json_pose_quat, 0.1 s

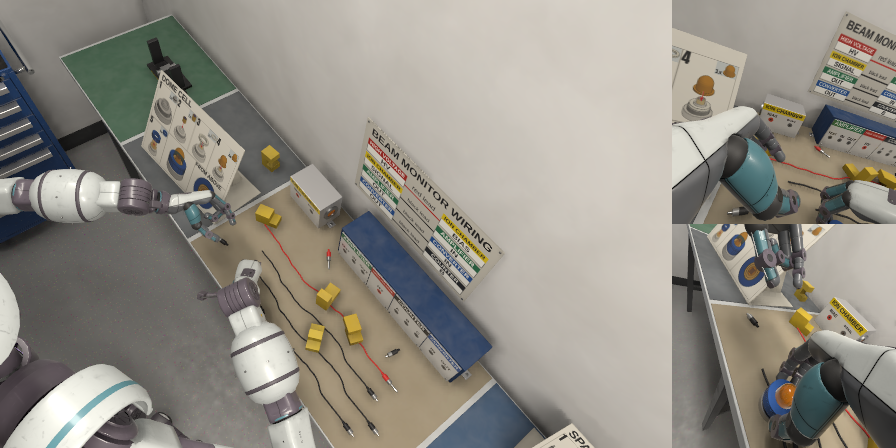R 511 -114 919, -1 1 -100, 93 38 -1, 47, tips 21 23 153, 35 90 155, 9 90 154. L 589 27 1028, -5 -78 -63, -100 7 0, 29, tips 21 -24 153, 22 -92 155, 9 -54 92. Camera 116 -538 2293, 46 21 -86, 53 -85 8
{"right": {"position": [0.511, -0.114, 0.919], "rotation": [0.008, -0.558, -0.830, -0.001], "gripper": 0.047, "thumb": [0.021, 0.023, 0.153], "index": [0.035, 0.090, 0.155], "middle": [0.009, 0.090, 0.154]}, "left": {"position": [0.589, 0.027, 1.028], "rotation": [0.316, 0.616, -0.659, 0.295], "gripper": 0.029, "thumb": [0.021, -0.024, 0.153], "index": [0.022, -0.092, 0.155], "middle": [0.009, -0.054, 0.092]}}

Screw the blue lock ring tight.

{"right": {"position": [0.510, -0.115, 0.913], "rotation": [0.001, -0.722, -0.692, 0.005], "gripper": 0.032, "thumb": [0.023, 0.049, 0.148], "index": [0.033, 0.077, 0.152], "middle": [0.009, 0.078, 0.151]}, "left": {"position": [0.590, 0.027, 1.028], "gripper": 0.030, "index": [0.022, -0.093, 0.155], "middle": [0.009, -0.055, 0.092]}}
